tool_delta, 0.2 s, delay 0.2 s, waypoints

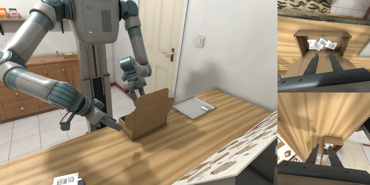R -88 415 518, 53 74 40, -60 0 80, 40. L 34 454 701, 34 88 -33, 69 1 73, 44. Base. Camera 567, 1 45 89, 100 -2 0

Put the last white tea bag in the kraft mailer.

R499500501500500501500 L483632486496501493501 B500500500
